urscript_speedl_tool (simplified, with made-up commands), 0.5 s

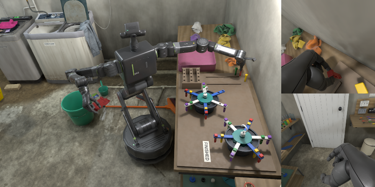R -415 1082 1102, 63 76 -18, -27 -1 -96, 23, tips 14 20 124, 15 74 125, 7 43 74, -10 41 66, -21 40 60. L 720 1262 1634, 0 100 0, -50 0 -87, 7, tips 15 -30 124, 16 -59 126, 6 -44 72, -10 -40 64, -21 -39 57. Base. Camera 1352, -8 66 75, 99 12 0

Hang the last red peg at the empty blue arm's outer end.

right: speedl(in_tool([0.000, 0.000, 0.000, 0.00, 0.00, 0.00]), a=5)
right: rq_move(192)
right: set_thumb([0.000, 0.000, 0.000])
right: set_index([0.000, 0.000, 0.000])
right: set_middle([0.000, 0.000, 0.000])
right: set_ring([0.000, 0.000, 0.000])
right: set_little([0.000, 0.000, 0.000])
left: speedl(in_tool([-0.008, 0.049, -0.157, -0.01, 0.00, 0.30]), a=5)
left: rq_move(255)
left: set_thumb([0.002, 0.000, 0.000])
left: set_index([0.000, 0.000, 0.000])
left: set_middle([0.000, -0.001, -0.010])
left: set_ring([0.000, 0.000, -0.010])
left: set_little([-0.001, -0.002, -0.007])
set_base([0.000, 0.000, 0.000])
